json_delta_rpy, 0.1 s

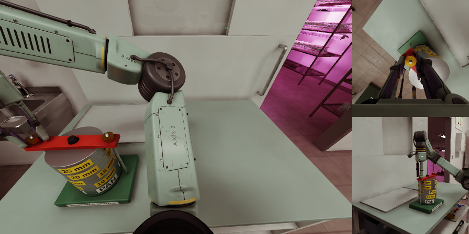R 465 345 255, 0 0 -100, 75 -66 0, 26. Base. Head -3 40. Camera 240 -4 489, 77 -4 -64, -5 -100 0

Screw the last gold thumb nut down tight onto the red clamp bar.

{"arm": {"rotation": {"roll": 0.0, "pitch": -0.1, "yaw": -11.8}, "grip": 0.00}}
